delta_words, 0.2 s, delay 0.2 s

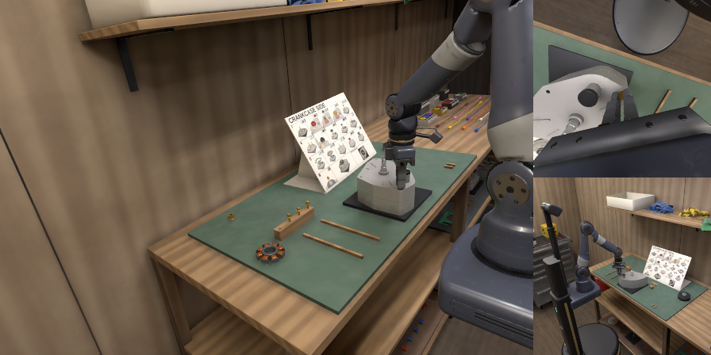R 327 456 897, 0 100 0, -14 0 -99, 9. Base. Camera 581, -5 40 92, 99 13 0

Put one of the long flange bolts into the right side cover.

R left 1 down 1 near 1 cw 40 close 9 B500500500
